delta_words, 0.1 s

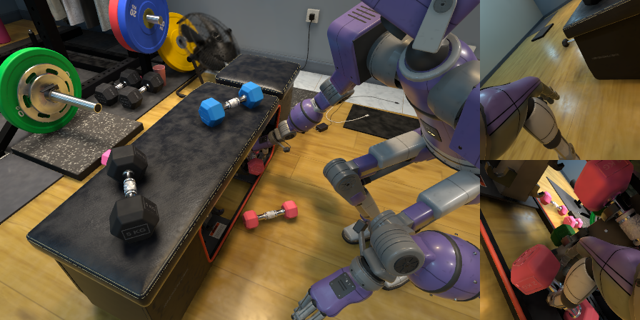R 74 927 1060, -15 97 21, -99 -14 -6, 41, tips 15 19 124, 21 75 125, 4 75 125, -12 76 122. L 175 661 264, 0 100 0, 94 0 35, 96, tips 15 12 123, 21 -106 124, 4 -106 125, -13 -107 122. Camera 1052, 0 66 75, 100 0 0

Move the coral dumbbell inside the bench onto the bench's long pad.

R left 2 down 18 away 1 tipright 1 open 1t500500500i500500500m500500500r500500500 L right 0
